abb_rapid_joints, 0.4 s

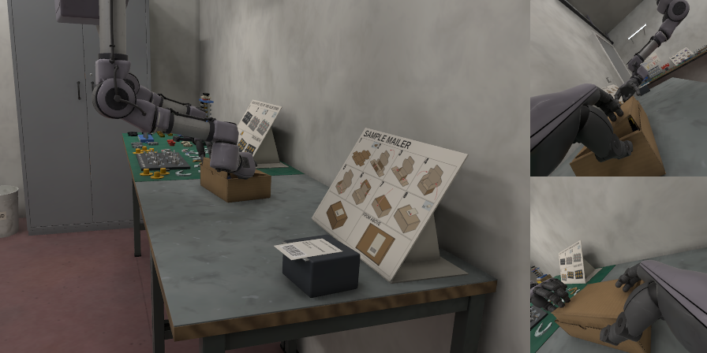R joints -9 5 87 80 -50 -22, 395 -87 109, -1 88 -47, 100 5 7, 74, tips 15 2 125, 24 91 125, 5 92 125, -11 41 66, -27 37 60. L joints 10 11 61 90 -87 -101, 390 122 94, -1 -66 -75, -15 74 -65, 45, tips 15 -17 124, 23 -77 125, 5 -77 125, -11 -40 66, -27 -37 59. Torso joints 678. Base. Camera -159 -1442 420, 43 87 -23, 90 -44 3
T_ROB_R: MoveAbsJ [-9.4,4.8,86.5,80.3,-49.9,-21.6], vmax, fine, tool0;
T_ROB_R: g_MoveTo 74.2;
T_ROB_R: Set_thumb [15.1,2.3,124.5];
T_ROB_R: Set_index [24.5,90.7,125.4];
T_ROB_R: Set_middle [5.0,92.4,125.1];
T_ROB_R: Set_ring [-11.3,40.6,66.0];
T_ROB_R: Set_little [-27.0,37.3,59.5];
T_ROB_L: MoveAbsJ [10.0,10.7,61.4,89.5,-86.9,-101.2], vmax, fine, tool0;
T_ROB_L: g_MoveTo 45.1;
T_ROB_L: Set_thumb [15.3,-16.9,124.2];
T_ROB_L: Set_index [23.2,-77.1,125.5];
T_ROB_L: Set_middle [5.0,-76.9,125.3];
T_ROB_L: Set_ring [-11.3,-40.2,66.0];
T_ROB_L: Set_little [-27.0,-37.3,59.1];
Set_torso [677.9];
Set_base [0.0,0.0,0.0];

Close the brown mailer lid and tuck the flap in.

T_ROB_R: MoveAbsJ [-8.6,4.5,85.2,77.2,-51.6,-18.3], vmax, fine, tool0;
T_ROB_R: g_MoveTo 72.0;
T_ROB_R: Set_thumb [14.7,2.2,124.5];
T_ROB_R: Set_index [24.7,91.1,125.4];
T_ROB_R: Set_middle [5.0,88.0,125.1];
T_ROB_R: Set_ring [-11.4,40.6,65.2];
T_ROB_R: Set_little [-27.0,37.3,59.6];
T_ROB_L: MoveAbsJ [13.5,9.9,52.7,88.3,-88.4,-112.2], vmax, fine, tool0;
T_ROB_L: g_MoveTo 44.6;
T_ROB_L: Set_thumb [15.4,-17.1,124.3];
T_ROB_L: Set_index [23.1,-76.8,125.5];
T_ROB_L: Set_middle [5.0,-77.0,125.3];
T_ROB_L: Set_ring [-11.4,-40.3,65.5];
T_ROB_L: Set_little [-27.3,-37.3,59.2];
Set_base [0.0,-0.2,0.0];
